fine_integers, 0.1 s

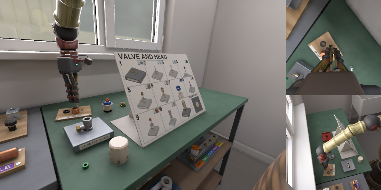R 754 -310 838, 0 0 -100, 38 -93 0, 3. Base. Camera 241 48 1046, 42 -85 -31, -89 -45 4
75364,-30976,83849,-30795,-6076,48,341,0,0,0

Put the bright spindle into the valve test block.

75352,-30948,86174,-30792,-6074,50,2,0,-5,-1
